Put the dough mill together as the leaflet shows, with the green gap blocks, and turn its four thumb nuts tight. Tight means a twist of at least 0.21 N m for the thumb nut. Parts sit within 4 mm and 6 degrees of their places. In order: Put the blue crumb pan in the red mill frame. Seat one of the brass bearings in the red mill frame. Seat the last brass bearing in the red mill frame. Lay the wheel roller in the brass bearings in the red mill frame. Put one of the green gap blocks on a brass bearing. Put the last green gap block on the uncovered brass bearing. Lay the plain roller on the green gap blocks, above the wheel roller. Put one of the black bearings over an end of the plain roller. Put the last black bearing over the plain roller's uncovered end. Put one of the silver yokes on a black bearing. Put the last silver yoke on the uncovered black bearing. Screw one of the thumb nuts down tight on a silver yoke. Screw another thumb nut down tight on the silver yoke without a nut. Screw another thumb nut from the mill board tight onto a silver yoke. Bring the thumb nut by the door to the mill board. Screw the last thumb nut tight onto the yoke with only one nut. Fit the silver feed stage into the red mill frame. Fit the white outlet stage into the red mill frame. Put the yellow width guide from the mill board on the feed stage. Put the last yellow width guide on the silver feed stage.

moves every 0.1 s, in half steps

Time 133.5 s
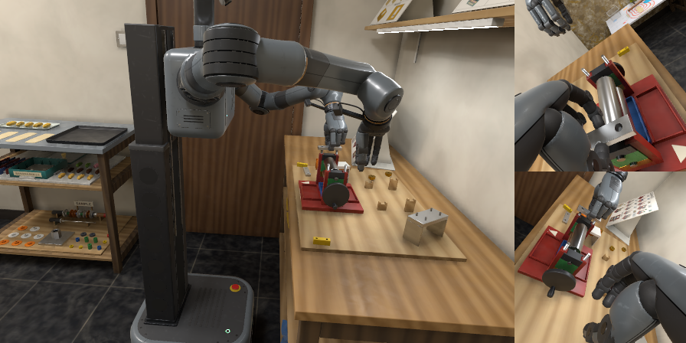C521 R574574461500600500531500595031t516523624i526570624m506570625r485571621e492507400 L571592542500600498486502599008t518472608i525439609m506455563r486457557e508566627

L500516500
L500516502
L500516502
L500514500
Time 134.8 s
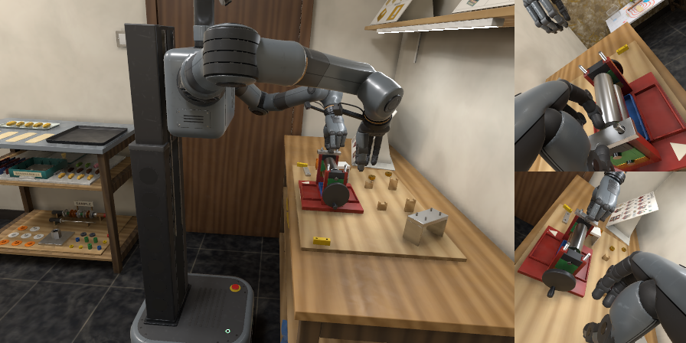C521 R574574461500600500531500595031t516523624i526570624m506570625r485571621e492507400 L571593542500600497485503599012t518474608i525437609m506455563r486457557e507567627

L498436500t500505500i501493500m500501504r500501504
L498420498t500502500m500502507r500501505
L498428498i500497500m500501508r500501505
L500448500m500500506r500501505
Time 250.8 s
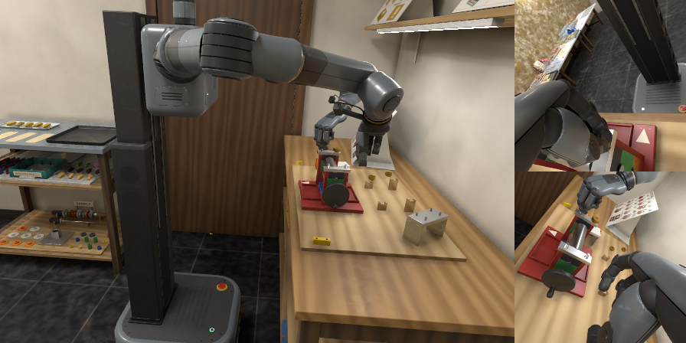C521 R574574461500600500531500595028t518516608i527577609m506544575r487540566e490504404 L564590544500600500582500557000t517457622i524451622m506457619r487460561e520530613

Lt503478489i500506497m500502499r500500499
L493496494t501494496i500496500m500490502r500500502
Lt500512501i501486502m500478505r500500505
Lt499519502i502481503m500480505r500500505
L493498494502484500500t499521502i502482502m500481505
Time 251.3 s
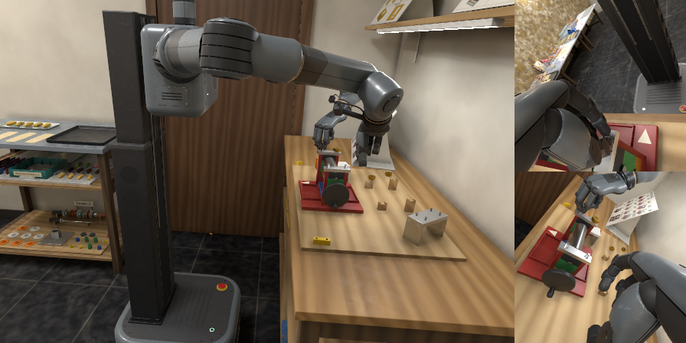C521 R573574461500600500531500595028t518516608i527577609m506544575r487540566e490504404 L563589543500600499582500557008t517465623i525438624m506443622r487460565e520530613

L498502500502454500500t500512501i501491501m500485503e478496536
L502502502500432500500t500504500i500497500m500492501r500500501
L501502504498424500500m500496501
L499498494498440500500t500499500i500501500
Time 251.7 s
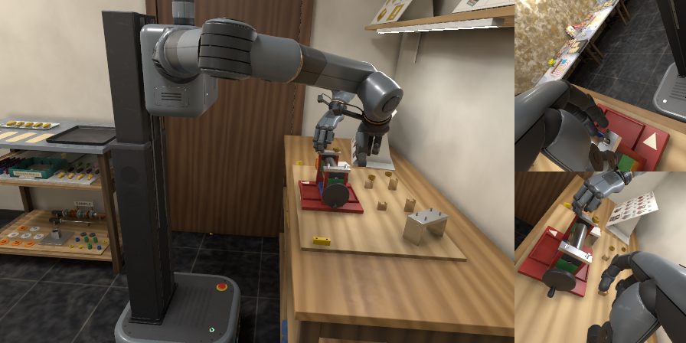C521 R573574461500600500531500595028t518516608i527577609m506544575r487540566e490505404 L563590543500600500551500586031t517477623i526430625m506430625r487460567e514529622

L499496477498470500500m500501500
L509496469
L521498472
L527500498
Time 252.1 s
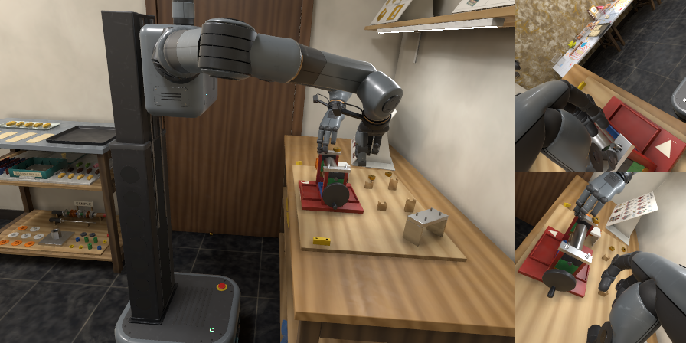C521 R573574461500600500531500595028t518516608i527577609m506544575r487540566e490504404 L565589538500600500539500592029t517476623i526430625m506430625r487460567e514530621

L527500537500500500500e502490502
L513498550
L490498535
L474500517
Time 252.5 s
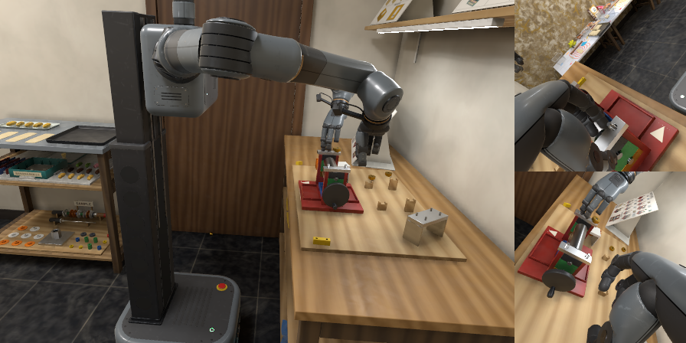C521 R573574461500600500531500595028t518516608i527577609m506544575r487540566e490504404 L568589545500600500539500592030t517476623i526429625m506431625r487460567e513529623

L468502513
L470500514i500503499
L470500516
L469500499
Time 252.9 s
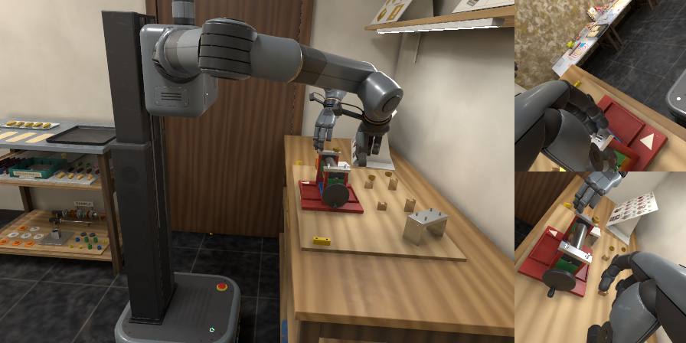C521 R573574461500600500531500595028t518516608i527577609m506544575r487540566e490504404 L561589548500600500539500592030t517476623i526431624m506428626r487460567e508528628

L469502466m500503499
L484502453
L509500467
L528498484
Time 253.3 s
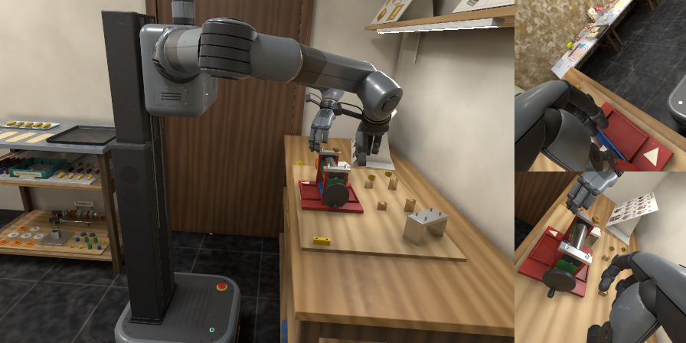C521 R573574461500600500531500595028t518516608i527577609m506544575r487540566e490504404 L558589541500600500539500592029t517476623i526431624m506431625r487460567e510529626

L533500491
L529500488
L526498483
L527498500e513494487
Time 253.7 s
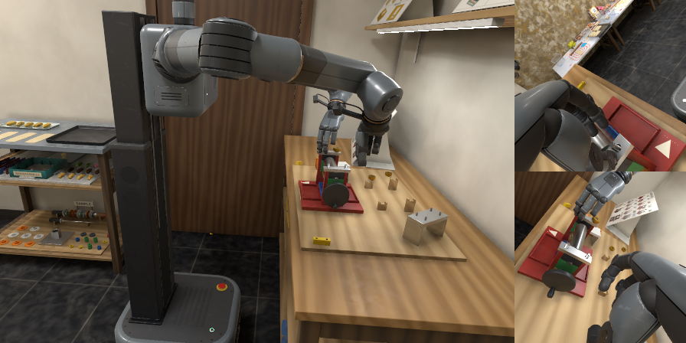C521 R573574461500600500531500595028t518516608i527577609m506544575r487540566e490504404 L565589538500600500539500592029t517476623i526431624m506431625r487460567e514530621

L529498535
L516500549
L490500535
L473502510
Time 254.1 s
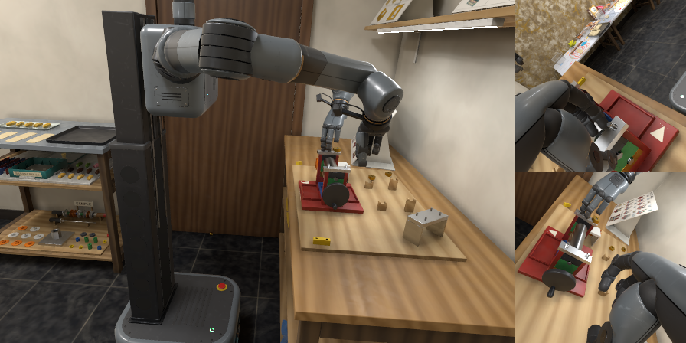C521 R573574461500600500531500595028t518516608i527577609m506544575r487540566e490504404 L568589545500600500539500592030t517476623i526429625m506431625r487460567e513529623

L469502491i500501500
L477502485i500502500
hold
hold
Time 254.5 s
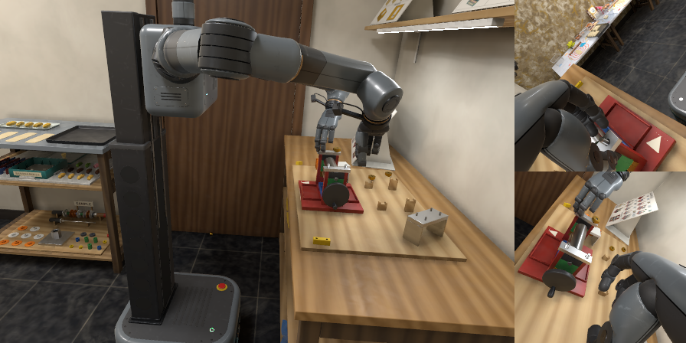C521 R573574461500600500531500595028t518516608i527577609m506544575r487540566e490504404 L563589543500600500539500592029t517476623i526430625m506431625r487460567e511529625

L500500500
hold
hold
hold
L500500498
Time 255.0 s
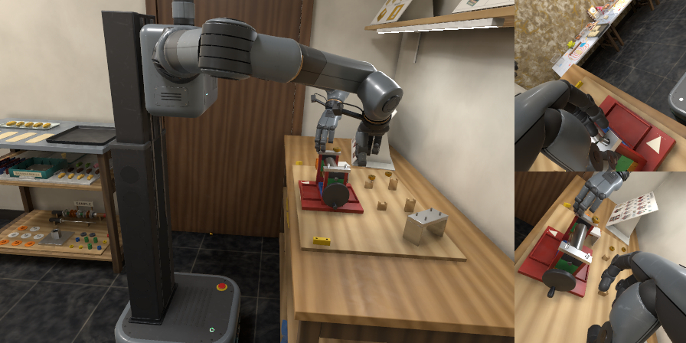C521 R573574461500600500531500595028t518516608i527577609m506544575r487540566e490504404 L563590543500600500539500592029t517476623i526430625m506431625r487460567e511529625

hold
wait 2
Lt500496500i500505500m500505500
hold
Lt500496500i500505500m500505500
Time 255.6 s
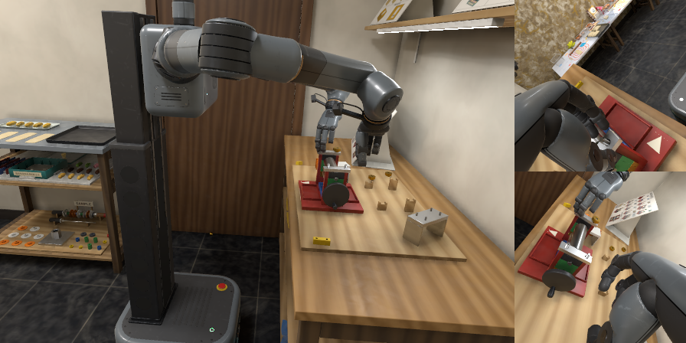C521 R573574461500600500531500595028t518516608i527577609m506544575r487540566e490504404 L563590543500600500539500592023t517474623i525434625m506434625r487460567e511529625

Lt500496500i500505500m500505500
Li500505500m500505500
Lt500496500i500505500m500505500
Lt500496500i500505500m500505500
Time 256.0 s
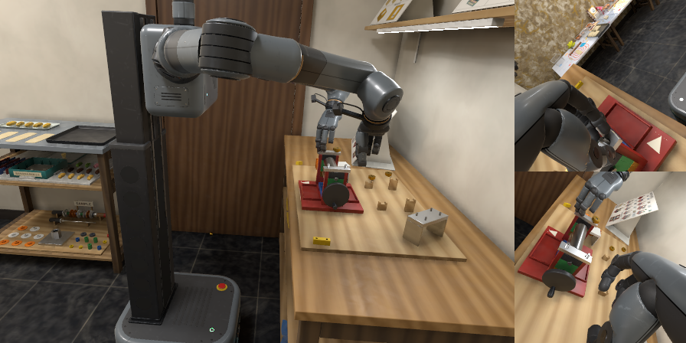C521 R573574461500600500531500595028t518516608i527577609m506544575r487540566e490504404 L563590543500600500539500592013t517470623i525440625m506440625r487460567e511529625

Lt500496500i500505500m500505500
Lt500496500i499505500m500505500
Lt500496500i499506500m500505500
Lt500496500m500504500
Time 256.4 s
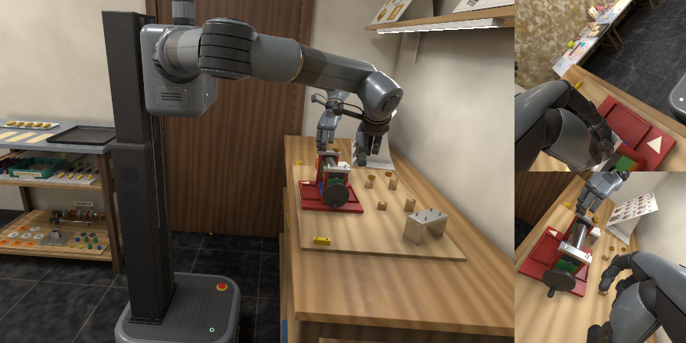C521 R573574461500600500531500595028t518516608i527577609m506544575r487540566e490504404 L563590543500600500539500592003t517465624i524445625m506446625r487460567e511529625

Lt500496500i500501500
L500500500500512500500t500495500i500500499
L500500500500534500500t501491497i499507497m500505497r500500499
L500500498500550500500t502483493i499513495m500509495r500500497
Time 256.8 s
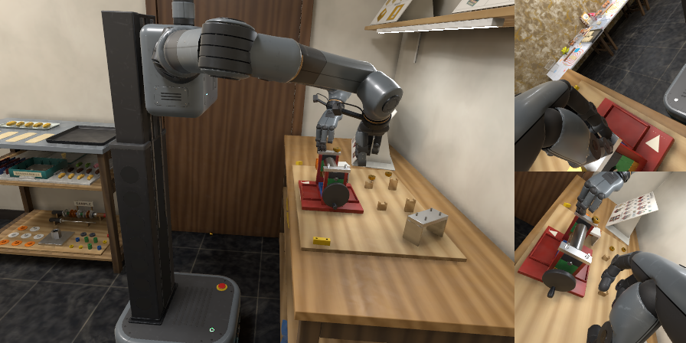C521 R573574461500600500531500595028t518516608i527577609m506544575r487540566e490504404 L563590543500600500549500587000t517462624i524447625m506448625r487460567e513530622

L500500498500556500500t503478489i499515494m500512493
L498498498500558500500t503476488i499514494m500512493r500500497e532494456
L497498495500558500500t503474487i499512494m500511493r500500497
L495496493500556500500t504474487i499513494r500500497
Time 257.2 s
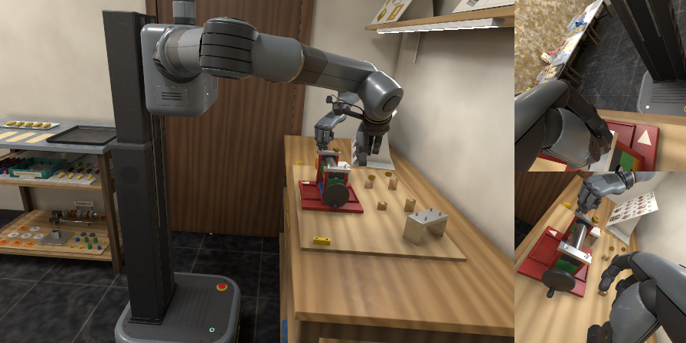C521 R574574461500600500531500595028t518516608i527577609m506544575r487540566e490504404 L564590544500600500580500560000t517458622i524451623m506459619r487460563e520529613

L494498492500556500500t504474487i499514494m500504498r500500497
L494498492500544500500i499514494r500500497
L494498492502524500500t504474487
Lt504473487i499515493m500504498r500499498
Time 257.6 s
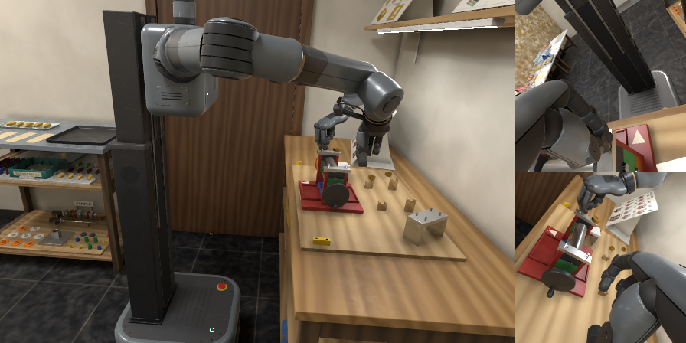C521 R574574461500600500531500595028t518516608i527577609m506544575r487540566e490504404 L564590544499600500594501533000t517458622i524452624m506460619r487460559e523529607

R496498499
Lr500499499
L494498492t503477489i499513494m500501499
L494496492t501493496i500500498m500489503r500500503
Lt500512501i501485500m500475506r500501507
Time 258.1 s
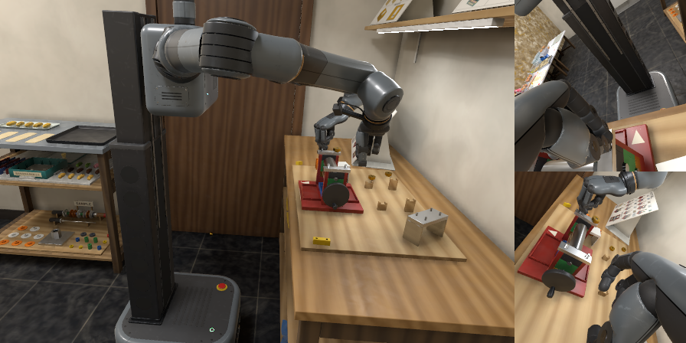C521 R573574461500600500531500595028t518516608i527577609m506544575r487540566e490504404 L564589544500600500595500532000t517458622i524450624m506459619r487459558e524529606

Lt499519502i502481500m500471506r500501508
L493500494500480500500t499519502i502481501m500473506
L498502500500444498500t499511501m500487502r500500503
L501502504500420500500t500503500i500497500m500497500e465498564
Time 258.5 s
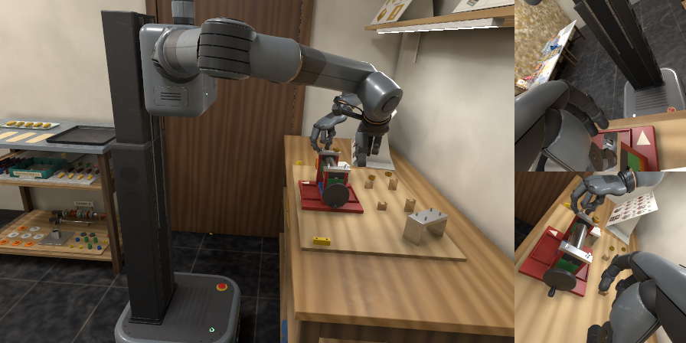C521 R573574460500600500531500595028t518516608i527577609m506544575r487540566e489504404 L563589542500600501587500549030t517477624i526430625m506429625r487460566e521530610

Re503492503 L501500506498412500500m500501500
L499498504498428500500t500499500
R500498500 L498498500498464502500
R498500498
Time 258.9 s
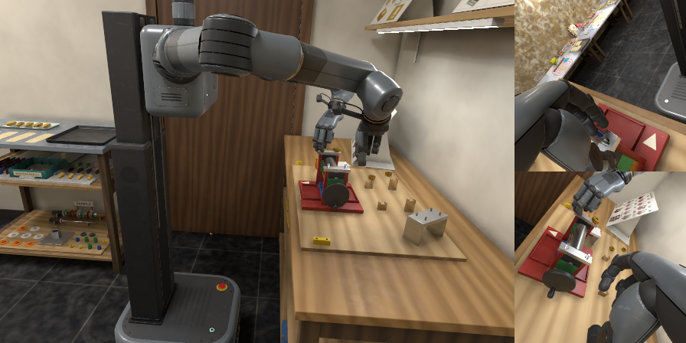C521 R573574461500600500531500595028t518516608i527577609m506544575r487540566e490503404 L563589544500600500555500584030t517476624i526430624m506430625r487460567e515529621

L501500496
hold
hold
hold
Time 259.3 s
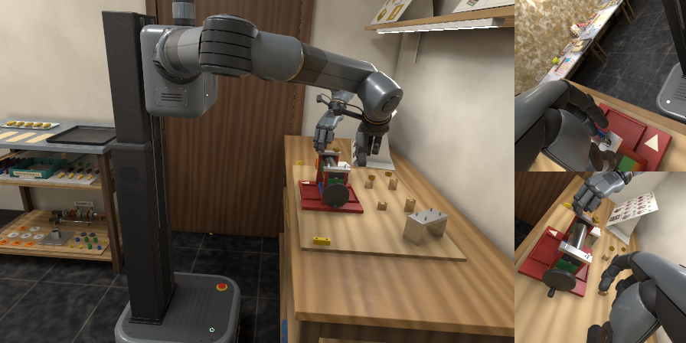C521 R573574461500600500531500595028t518516608i527577609m506544575r487540566e490503404 L563589543500600500555501584030t517476624i526430624m506430625r487460567e515529621

L500500502
hold
hold
L500500502
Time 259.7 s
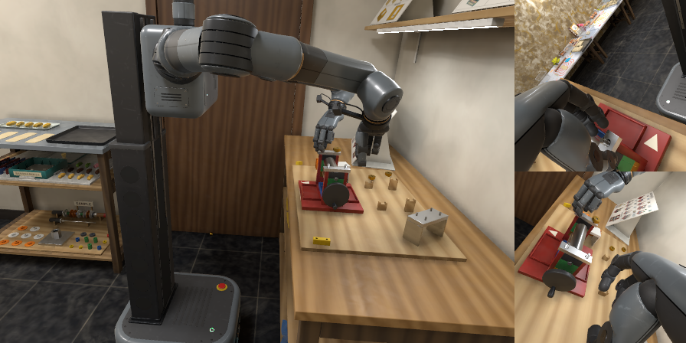C521 R573574461500600500531500595028t518516608i527577609m506544575r487540566e490503404 L563589543500600500555501584030t517476624i526430624m506430625r487460567e514529621

hold
Lt500496500i500502500m500503500
R500500500 Lt500494500i500504500m500505500
Li500504500m500506500
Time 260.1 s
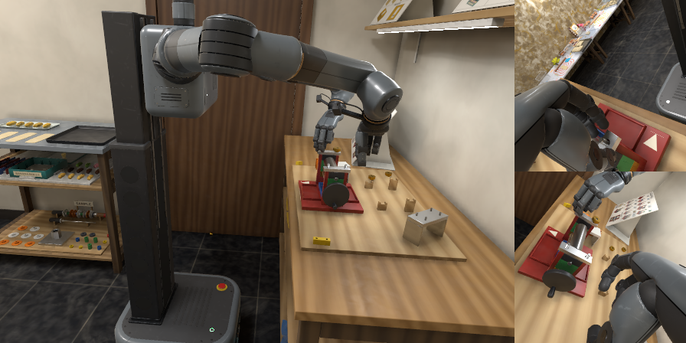C521 R573574461500600500531500595028t518516608i527577609m506544575r487540566e490503404 L563589543500600499555501584023t517472624i525433625m506434625r487460567e514529621

Lt500495500i500504500m500506500
Lt500495500i500504500m500506500
Lt500495500i500504500m500506500
Lt500495500i500505500m500506500
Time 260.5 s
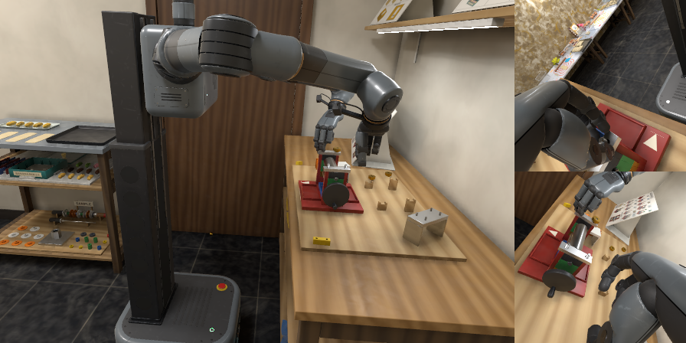C521 R573574461500600500531500595028t518516608i527577609m506544575r487540566e490503404 L563589543500600499555501584011t517467624i525437625m506441625r487460567e514529621

Lt500495500i500505500m500506500
Lt500495500i500505500m500506500
Lt500495500i500505500m500505500
L500500500500502500500i500505500m500502499
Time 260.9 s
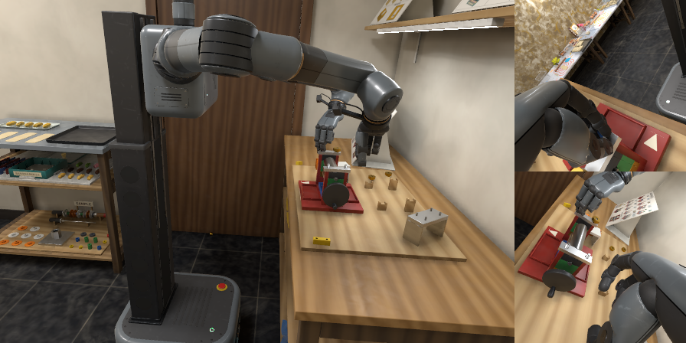C521 R573574461500600500531500595028t518516608i527577609m506544575r487540566e490503404 L563589543500600499555501584001t517462624i524443625m506447626r487460567e514529621

L500500500500520500500t500500499i500505500
L498500500500540498500t500493498i500502499m500504498
L498500498500550498500t502481493i499507497m500510496r500500498
L498500498502548500500t504470487i499512494m500515492r500500497
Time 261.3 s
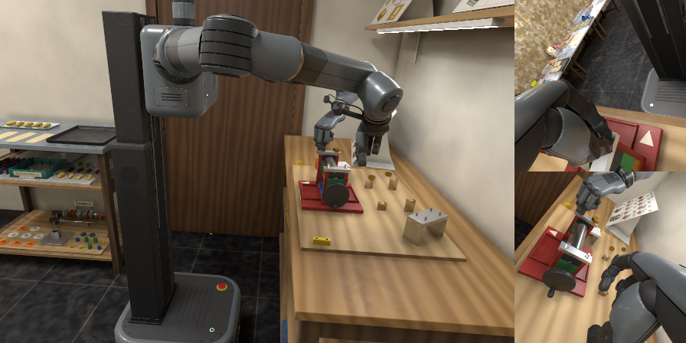C521 R573574461500600500531500595028t518516608i527577609m506544575r487540566e490503404 L563590544500600500576500565000t517460624i524448624m506450624r487460566e518530616

L498498498502532500500t504468484i499513494m500516491
Lt504470484r500500497
Lt504472485m500505497r500500497
Lr500500497
